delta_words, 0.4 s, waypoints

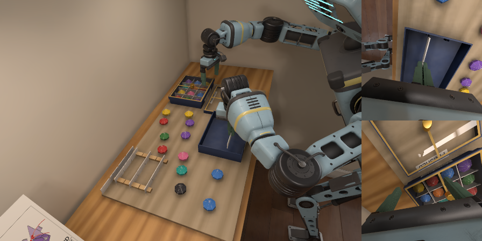R 102 598 1027, 0 100 0, -62 0 -79, 110. L 143 606 622, 2 100 4, -92 0 38, 1. Base. Camera 693, -6 65 76, 100 9 0

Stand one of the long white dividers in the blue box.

R right 0 L left 2 down 12 near 1 ccw 1 close 1
